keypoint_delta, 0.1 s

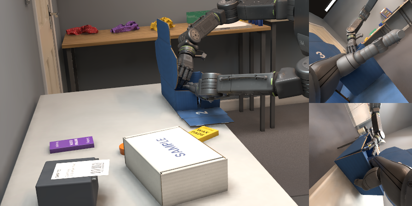R 74 438 1645, -41 90 -17, 16 -12 -98, 5, tips 13 30 104, 18 47 105, 4 48 105, -11 50 102, -25 51 92. L 129 459 1462, -8 88 48, 17 48 -86, 38, tips 103 -2 27, 17 -52 105, 2 -53 106, -15 -122 82, -34 -103 72. Base. Camera 1270, -2 29 96, 100 7 0

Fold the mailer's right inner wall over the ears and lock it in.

R507508503485491490483492500t502514496i499495498m500496498r500497499l501495499 L499501500500497504501502496t500501499i500500500m499501499r500500500l500500500 B500500500
